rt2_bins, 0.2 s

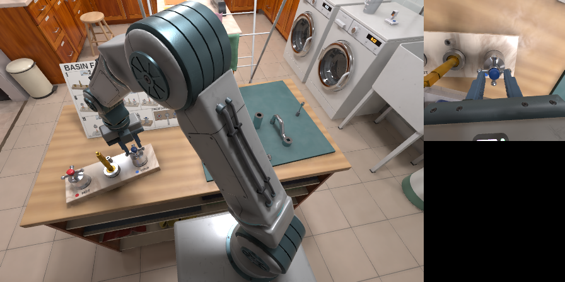R 425 331 126, 0 0 -100, 38 -93 0, 33. Base. Camera -3 137 681, 58 -11 -80, -19 -98 0

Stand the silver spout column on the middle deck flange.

0 132 112 143 130 128 121 179 128 128 128
